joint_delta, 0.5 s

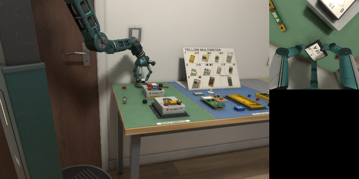R joints 1 20 75 -24 -60 -141, 556 -48 58, 2 0 -100, -83 56 -2, 60, tips 0 -37 152, 33 19 152, -34 20 152. Torso joints 779. Base. Camera -276 -637 352, 74 58 -34, 62 -78 3

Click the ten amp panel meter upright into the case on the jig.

R489443609363431774485t500525491i471483487m531482486 B500500500
